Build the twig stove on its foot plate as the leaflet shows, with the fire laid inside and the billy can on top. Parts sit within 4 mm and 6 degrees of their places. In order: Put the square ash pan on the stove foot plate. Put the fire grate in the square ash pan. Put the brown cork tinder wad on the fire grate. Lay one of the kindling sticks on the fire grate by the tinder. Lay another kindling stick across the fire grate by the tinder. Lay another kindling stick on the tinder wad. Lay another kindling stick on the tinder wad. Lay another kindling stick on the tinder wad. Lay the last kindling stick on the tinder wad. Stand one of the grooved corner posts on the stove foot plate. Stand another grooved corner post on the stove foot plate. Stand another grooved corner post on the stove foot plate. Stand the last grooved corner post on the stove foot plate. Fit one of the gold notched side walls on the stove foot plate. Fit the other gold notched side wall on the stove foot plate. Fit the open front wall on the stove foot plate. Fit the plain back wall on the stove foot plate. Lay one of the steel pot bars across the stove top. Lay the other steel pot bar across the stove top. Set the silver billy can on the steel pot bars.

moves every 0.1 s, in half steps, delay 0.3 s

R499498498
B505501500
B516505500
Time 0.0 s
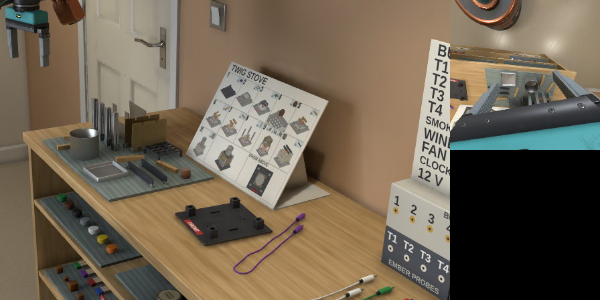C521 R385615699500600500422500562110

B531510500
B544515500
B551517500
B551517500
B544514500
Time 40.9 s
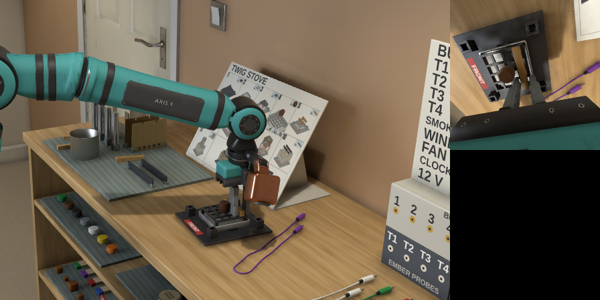C521 R519684635500600500590500544020

R489460511500494500500
R474460526500488500500
R456462545500478500500
R438466567500470500500
R422470586500460500500
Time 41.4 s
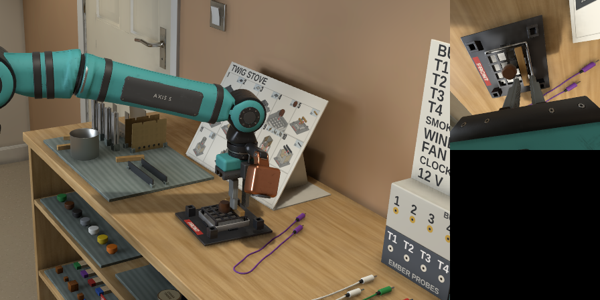C521 R518678637500600500588500547020

R411476597500456500508
R405480601502454499500
R403484601502454501500
R405488601502452501500
R404490603501452502500
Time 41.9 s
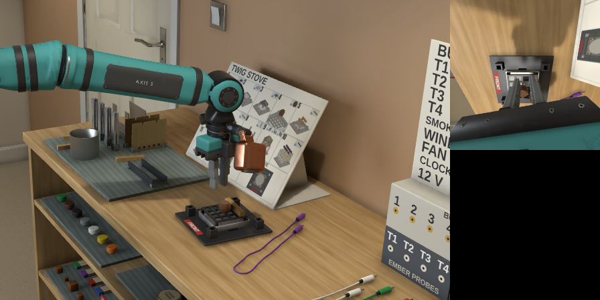C521 R502673654501600499572500569020

R404492605500452500500
R404492605500452500500
R404496603502452501500
R404498603502452501500
R404500603502452501500
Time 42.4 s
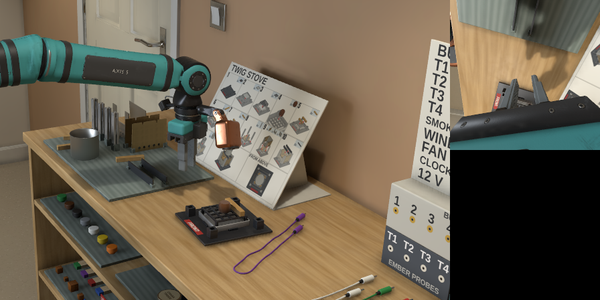C521 R482671676501600499544500590028

R404502603502454501500
R404504603502454501500
R406506603501454502500
R406508605501452502500
R408512602502454501500
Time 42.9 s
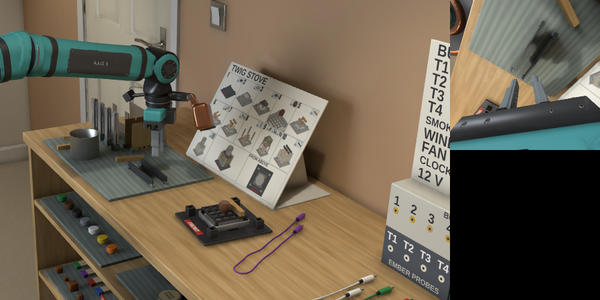C521 R464671695500600500514500599028

R411516597502456501500
R420520586502460501500
R434524570501468502500
R454528550502476501500
R473528528
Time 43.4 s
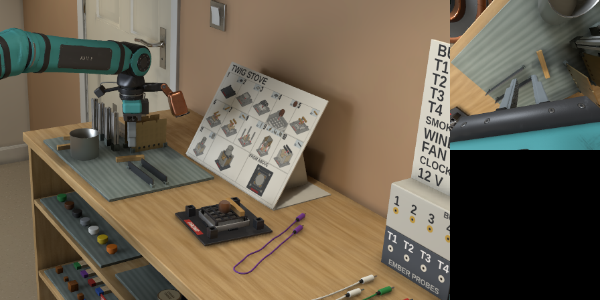C521 R443674718500600500478500598028

R487522512502494499500
R495512504
hold
hold
hold
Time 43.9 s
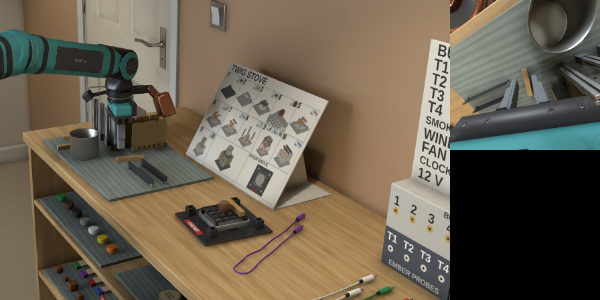C521 R437679725500600500467500595028

hold
hold
hold
R501498498
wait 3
R499508496
R501520496
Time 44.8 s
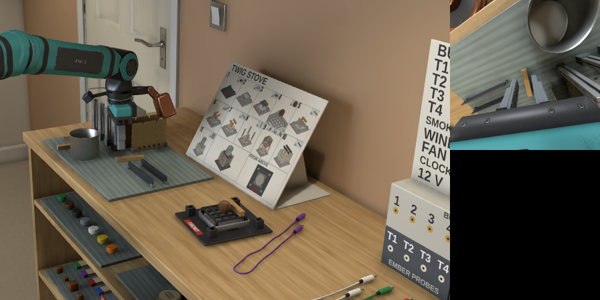C521 R438680725500600500467500595028

R501534498
R499540498
R499538498
R499530498
R499522498
R499516498
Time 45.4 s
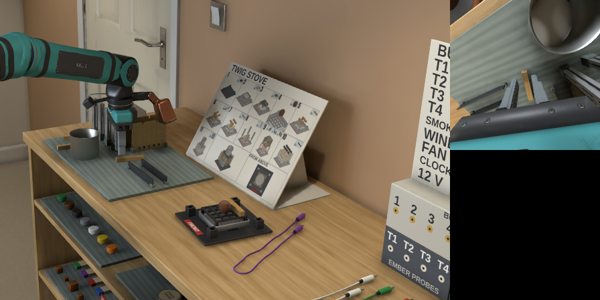C521 R438686725500600500467500595028

hold
hold
hold
R499498498500500500472
hold
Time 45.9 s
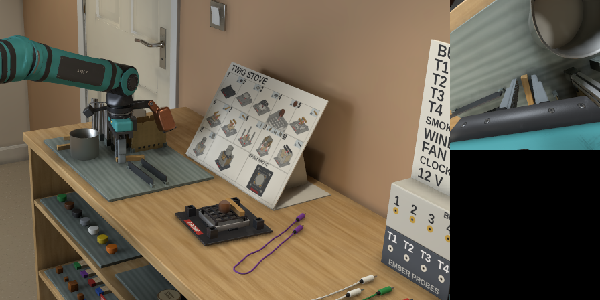C521 R438690725500600500467500595028

hold
hold
hold
hold
R498490499
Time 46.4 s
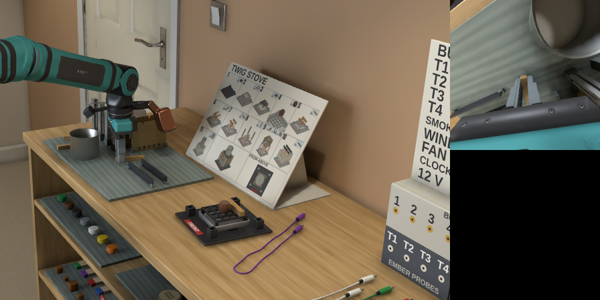C521 R438690725500600500467500595012

R499480498
R504466493500504500500
R510456485500508500500
R525450464500518500500
R540448441500526500500
R557450422500536500500
R564456410500542500500
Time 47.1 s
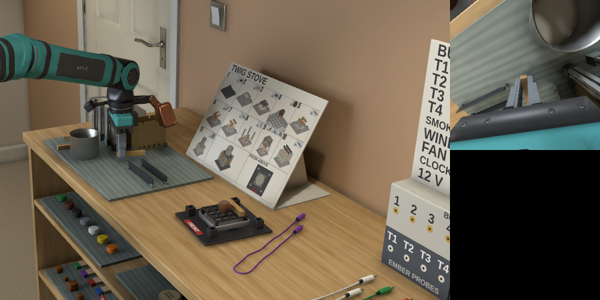C521 R439685723500600500470500595012

R571464404499546498500
R572470401498548499500
R572476401498548499500
R572480401498548499500
R572482401499548498500
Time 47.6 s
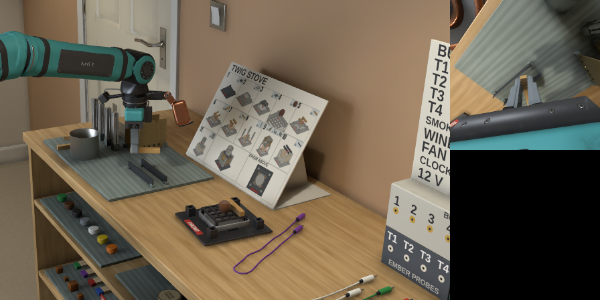C521 R453675705500600501501499600012

R572484401499548498500
R572488401498548499500
R570490402498548499500
R570492402498548499500
R572494399498548499500
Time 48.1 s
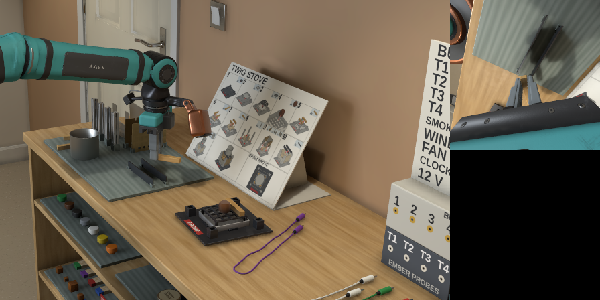C521 R468672684500600501536499593012

R572496399498548499500
R572500401498548499500
R570504402499548498500
R571508404499546498500
R566510409499544498500
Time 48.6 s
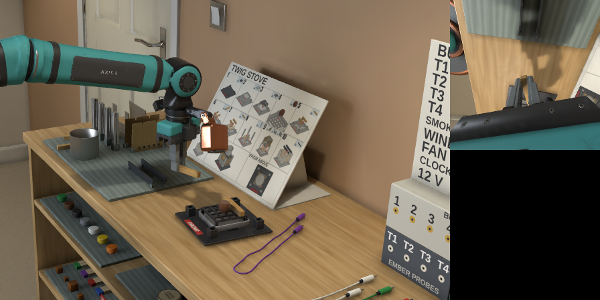C521 R484671664500600500566500575012

R560514417498540499500
R547520431498532499500
R537524446498526499500
R522526467
R510524485
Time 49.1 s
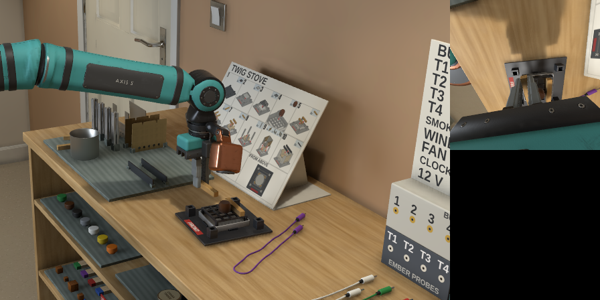C521 R497673647501600500585499553012

R503516495500502500500
hold
R498500499
hold
hold
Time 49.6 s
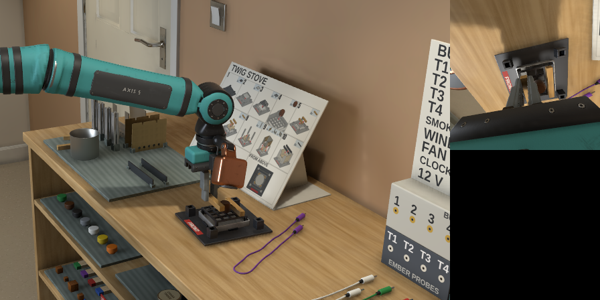C521 R501678642501600499589500545012

hold
hold
R496498501
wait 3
R498506501499502498500
R498514499
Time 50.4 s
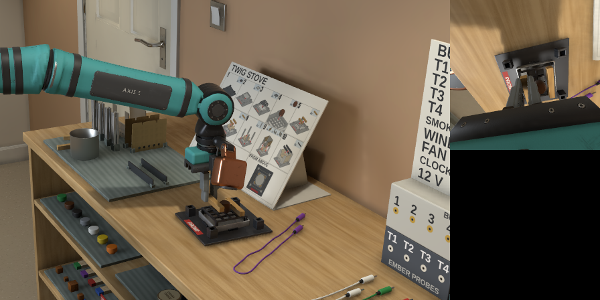C521 R501679642501600499589500545012

R498520499
R498520499
R498516501
R498512501
R498508501
hold
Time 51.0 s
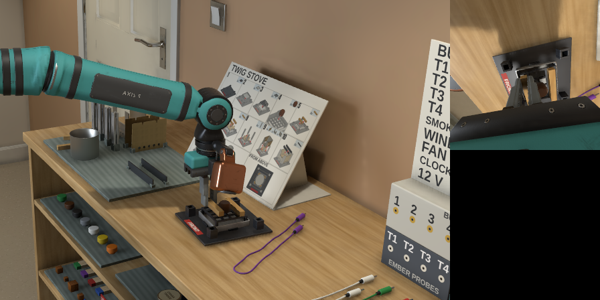C521 R501682641501600499590499545012

hold
R496498499
hold
hold
R498498499500500500510
R498498501500500500508
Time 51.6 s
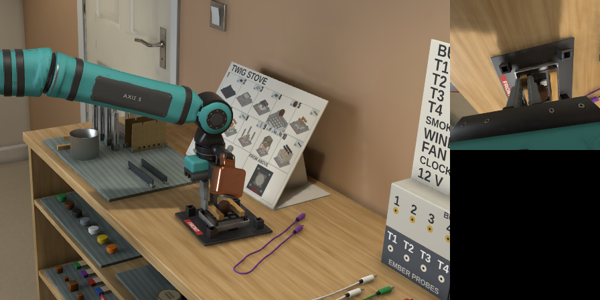C521 R501684642501600499590499545012

hold
hold
R498490499
R498478499
R494466502
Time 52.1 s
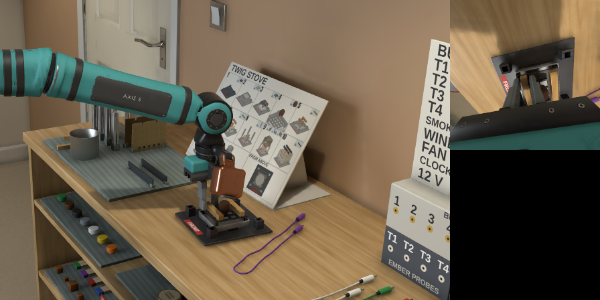C521 R501684642501600499590499544020

R488462510
R474462526
R455462546
R435466566
R418470581
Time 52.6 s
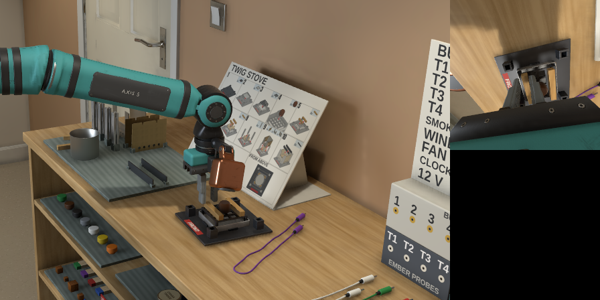C521 R500679642501600499590499544020

R409474591501500502500
R404476597
R403480599501500502540
R401484600501500502540
R401486600502500501540
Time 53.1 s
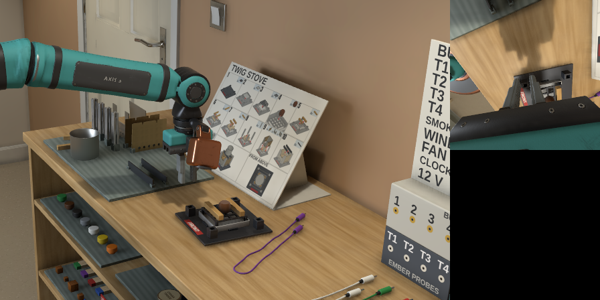C521 R483672659501600499590499544020

R401488600502500501540
R403490599
R401490602
R401492602
R401492602
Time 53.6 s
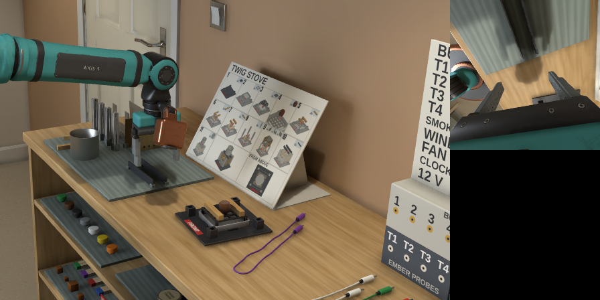C521 R463670680501600499590500544094

R401494600
R403494599
R401496600
R401498600
R401500600503498503500
